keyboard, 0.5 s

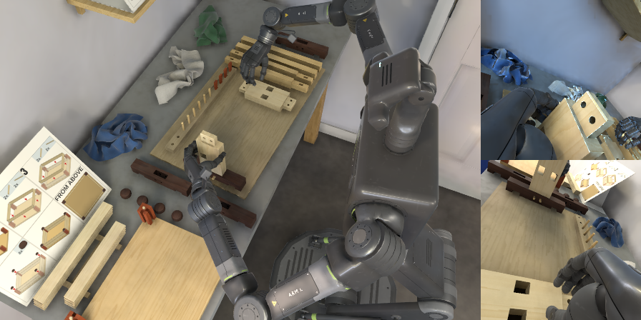R 27 1140 1113, 2 98 -18, -75 -11 -65, 26, tips 15 26 124, 21 68 125, 4 67 125, -12 68 121, -28 70 109. L -127 1065 749, 47 27 84, 87 1 -49, 74, tips 16 -3 124, 21 -92 125, 5 -92 125, -12 -92 122, -28 -90 109. Base. Camera 1223, -3 83 55, 100 3 0

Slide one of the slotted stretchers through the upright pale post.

R> d27 r5 w70 i8 q16 j2 x1 L> x15
